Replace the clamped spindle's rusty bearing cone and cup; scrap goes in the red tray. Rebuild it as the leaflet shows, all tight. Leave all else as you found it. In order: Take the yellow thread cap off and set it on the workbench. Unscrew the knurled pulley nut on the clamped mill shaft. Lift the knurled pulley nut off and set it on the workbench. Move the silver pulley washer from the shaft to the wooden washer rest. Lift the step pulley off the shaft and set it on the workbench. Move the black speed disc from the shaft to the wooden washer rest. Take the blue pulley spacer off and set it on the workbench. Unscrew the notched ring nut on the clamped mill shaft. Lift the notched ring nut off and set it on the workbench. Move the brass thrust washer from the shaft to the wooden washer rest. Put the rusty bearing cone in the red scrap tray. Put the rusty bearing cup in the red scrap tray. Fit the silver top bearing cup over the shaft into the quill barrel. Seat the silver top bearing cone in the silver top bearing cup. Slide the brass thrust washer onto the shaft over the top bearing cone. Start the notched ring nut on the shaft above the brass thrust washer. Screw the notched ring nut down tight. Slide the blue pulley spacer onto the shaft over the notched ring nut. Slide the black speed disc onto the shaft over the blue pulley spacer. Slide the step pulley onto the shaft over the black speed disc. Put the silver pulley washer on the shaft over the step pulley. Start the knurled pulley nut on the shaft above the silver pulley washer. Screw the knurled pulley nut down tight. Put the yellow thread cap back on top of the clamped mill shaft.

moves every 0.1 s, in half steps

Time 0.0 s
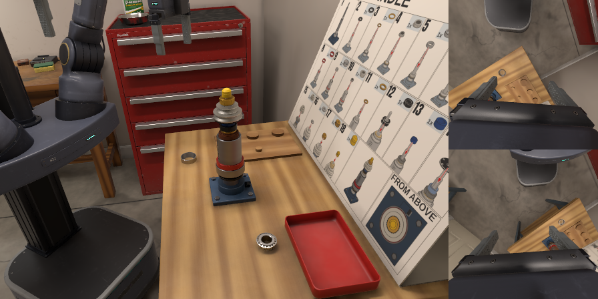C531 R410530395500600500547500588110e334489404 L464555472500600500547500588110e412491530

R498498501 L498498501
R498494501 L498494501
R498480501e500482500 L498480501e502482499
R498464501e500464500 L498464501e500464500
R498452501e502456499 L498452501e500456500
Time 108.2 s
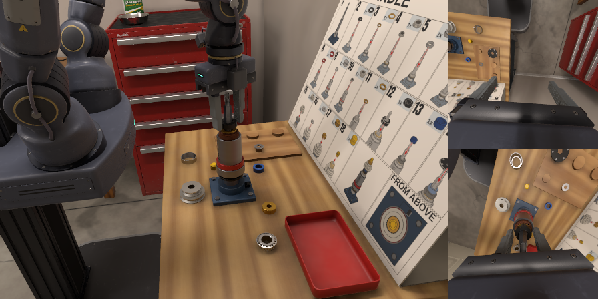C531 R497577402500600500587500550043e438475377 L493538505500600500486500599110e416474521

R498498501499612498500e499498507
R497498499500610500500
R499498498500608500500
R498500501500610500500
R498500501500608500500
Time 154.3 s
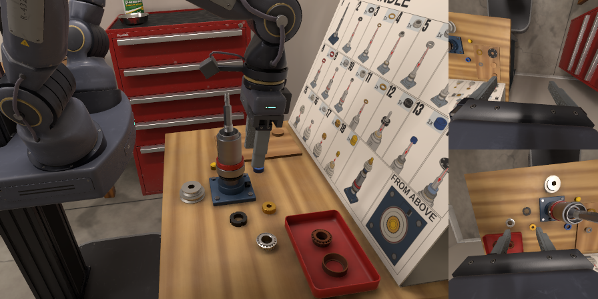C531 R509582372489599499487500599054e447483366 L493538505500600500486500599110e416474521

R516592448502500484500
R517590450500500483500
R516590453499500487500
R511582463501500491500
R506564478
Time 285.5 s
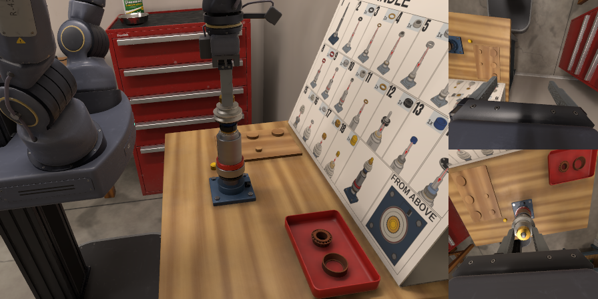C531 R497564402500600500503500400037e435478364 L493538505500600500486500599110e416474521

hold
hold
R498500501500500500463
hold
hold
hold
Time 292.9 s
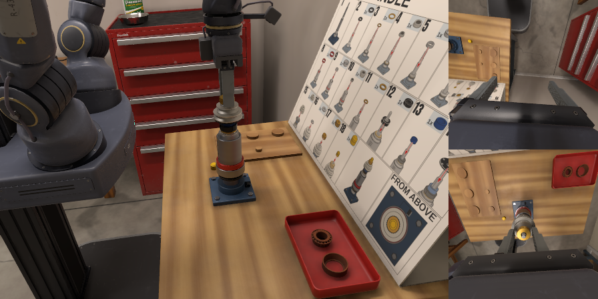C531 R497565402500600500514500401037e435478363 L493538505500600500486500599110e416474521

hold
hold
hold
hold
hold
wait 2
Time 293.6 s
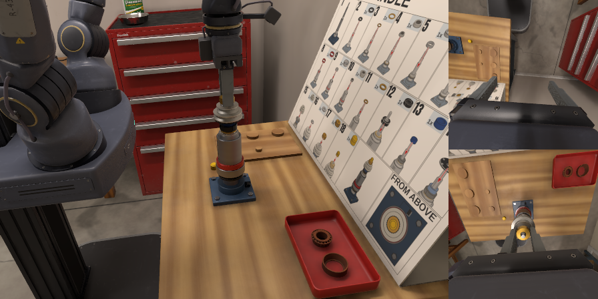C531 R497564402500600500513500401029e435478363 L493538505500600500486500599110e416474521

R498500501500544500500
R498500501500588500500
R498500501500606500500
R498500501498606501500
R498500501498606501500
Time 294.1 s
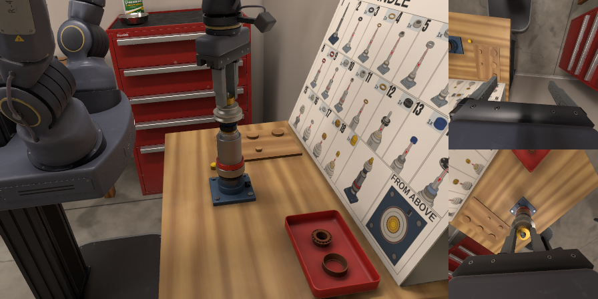C531 R497565402500600500437500422029e434477365 L493538505500600500486500599110e416474521

R498500501500606500500
R498500501500606500500
R498500501500606500500
R498500501500606500500
R498500501500608500500
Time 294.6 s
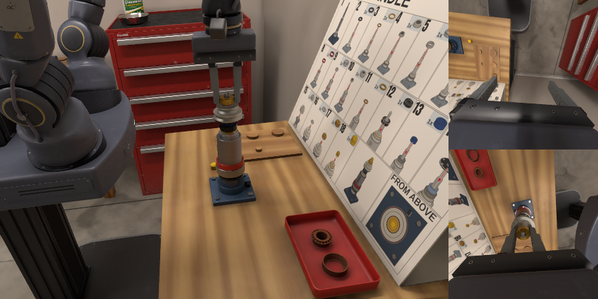C531 R497565402500600500400500509029e433476368 L493538505500600500486500599110e416474521

R498500501500608500500
R498500501500606500500
R498500501500606500500
R498500501500604500500
R498500501500606500500
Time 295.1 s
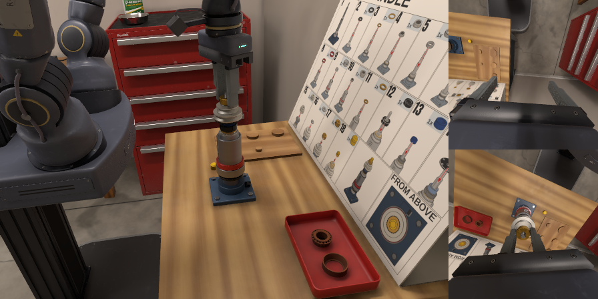C531 R497565402500600500453500588029e433475370 L493538505500600500486500599110e416474521

R498500501500606500500
R498500501500606500500
R498500501500606500500
R498500501500606500500
R498500501500606500500
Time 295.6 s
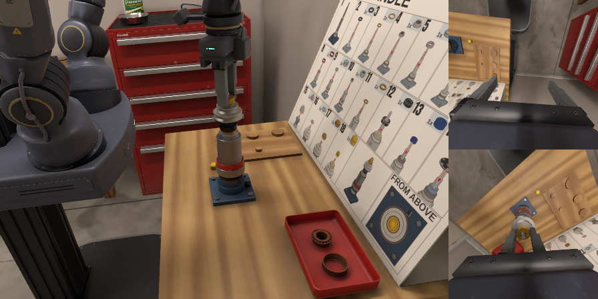C531 R497565402500600500548500588029e432474372 L493538505500600500486500599110e416474521

R498500501500604500500
R498500501500606500500
R498500501500606500500
R498500501500602500500
R498500501500564500500
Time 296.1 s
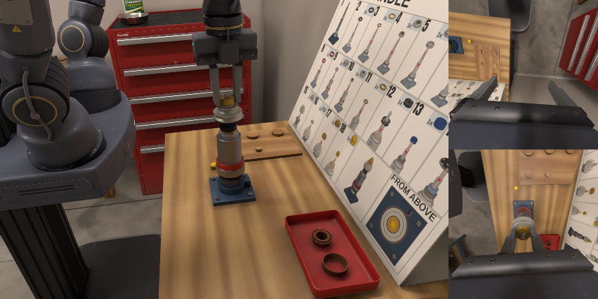C531 R497565402500600500599500515029e432474374 L493538505500600500486500599110e416474521

hold
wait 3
R497498499500504500514
hold
hold
hold
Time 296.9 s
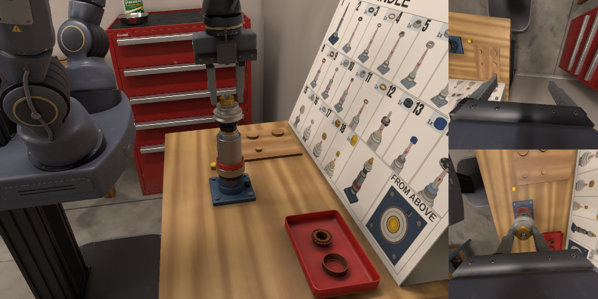C531 R497565402500600500599500510042e432473374 L493538505500600500486500599110e416474521

R498500501
hold
hold
hold
R497494499499484498500
R497492499499468498500
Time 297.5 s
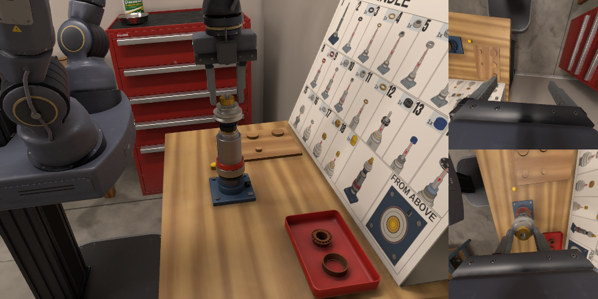C531 R497565402500600500599500511042e432473374 L493538505500600500486500599110e416474521

R498488501500462500500
R498482501500460500500
R498476501500460500500
R498474501500462500500
R498470501500462500500
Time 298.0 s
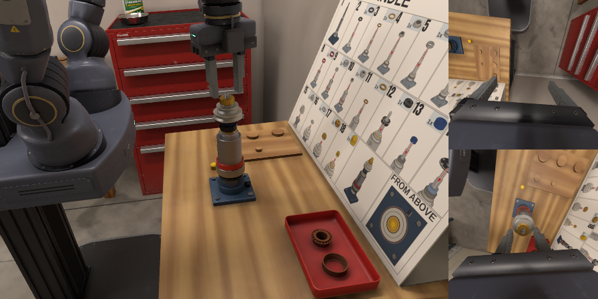C531 R497560402500600500589500546042e430473373 L493538505500600500486500599110e416474521

R497468503500462500500
R495472509500462500500
R493478514500462500492
R490482519500462500500
R488488524500462500500
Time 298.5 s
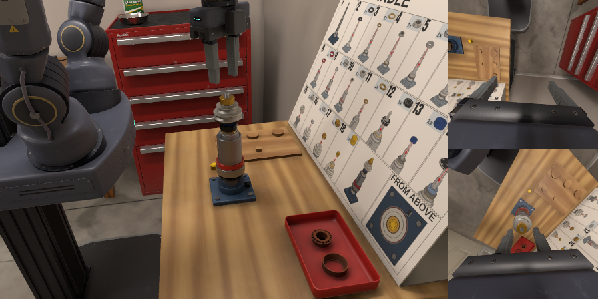C531 R496553405500600500564500577042e428473372 L493538505500600500486500599110e416474521

R486494529500462500500
R484496535500462500500
R483498537500462500500
R483500537500462500500
R483502539500462500500
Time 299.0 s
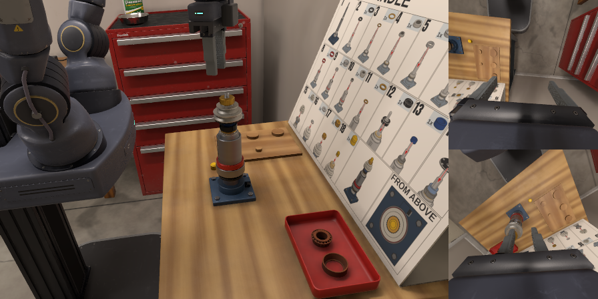C531 R492552414500600500533500594034e429473373 L493538505500600500486500599110e416474521

R483506537500462500500e515502500
R484510535501462502500
R484516530501462502500
R487522527500462500500
R489530522500464500500
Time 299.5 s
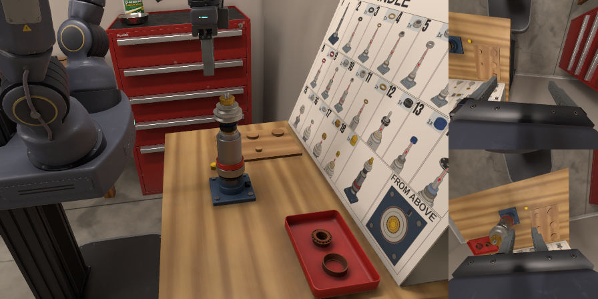C531 R488556423500600500498500600034e432473374 L493538505500600500486500599110e416474521

R491560516502478499500
R492592512502492499500
R494610507
R499610503
R498610501
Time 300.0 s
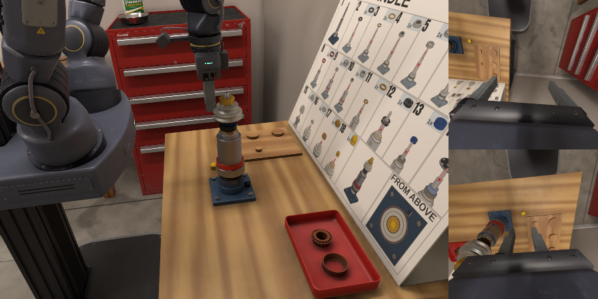C531 R487577426500600500487500599034e444477378 L493538505500600500486500599110e416474521

R497608499
R497608499
R497598499
R497580499
R498550501
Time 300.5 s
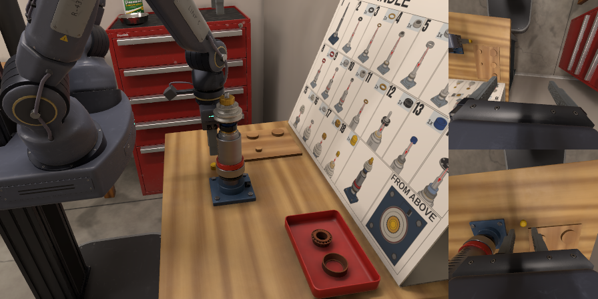C531 R487608426500600500487500599034e461486387 L493538505500600500486500599110e416474521

R498522501
hold
R499500498
hold
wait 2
R497506499
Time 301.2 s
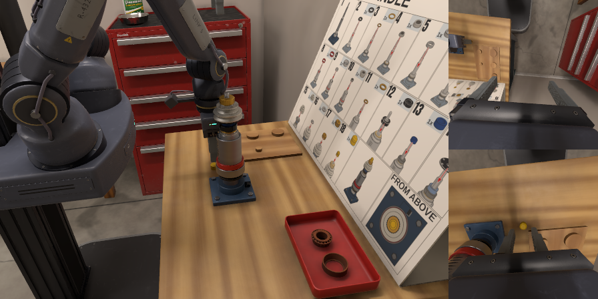C531 R487611426500600500487500599034e463487389 L493538505500600500486500599110e416474521

R497518499
R498530501
R498534501
R497528499e520518512
R497520499e514514507
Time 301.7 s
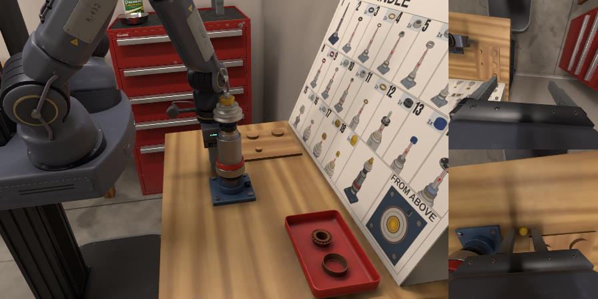C531 R487618426500600500488500599034e468491393 L493538505500600500486500599110e416474521

Re508508503
hold
hold
R498500501500500500466
hold
hold
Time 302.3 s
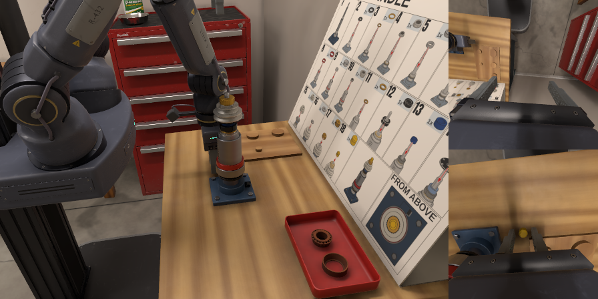C531 R487620426500600500487500599033e469492393 L493538505500600500486500599110e416474521

hold
hold
hold
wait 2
R499486498
R499470498
